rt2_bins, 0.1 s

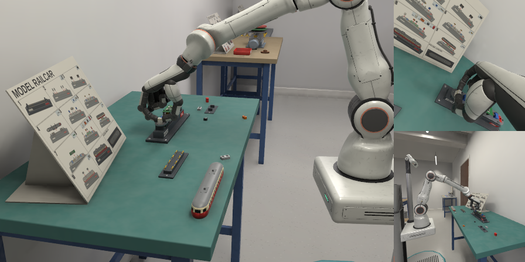R 681 -88 53, 0 -1 -100, 98 -21 0, 1, tips 26 50 154, 28 81 157, 9 64 89, -14 61 80, -32 59 73. Base. Camera 485 1193 485, 6 -94 -34, -100 -6 0

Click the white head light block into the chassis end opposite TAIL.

0 128 128 128 128 128 128 255 128 122 130 128 133 130 128 128 128 128 128 128 128 128 128 128 128 128
